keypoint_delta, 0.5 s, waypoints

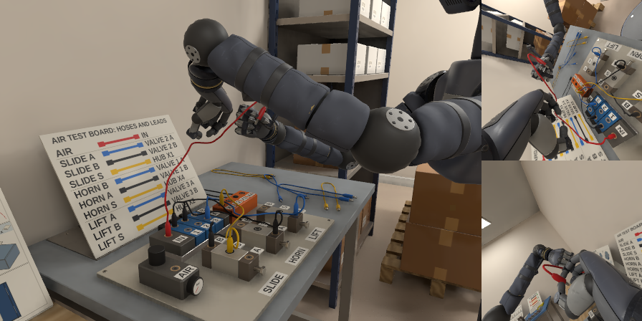R 43 115 819, 18 -6 -98, -89 -43 -13, 0, tips 18 35 106, 19 56 107, 6 45 63, -10 43 56, -22 42 51. L -82 142 723, -47 86 22, -51 -5 -86, 13, tips 17 -27 106, 17 -66 108, 6 -44 75, -10 -40 66, -21 -39 60. Base. Camera 1251, 0 25 97, 100 0 0

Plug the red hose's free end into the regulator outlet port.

R500500500t504518491i504481485m500500500r500500500l501499501 L573478482486462576500472548t500500500i500500500m500500500r500500500l500500500 B500500500
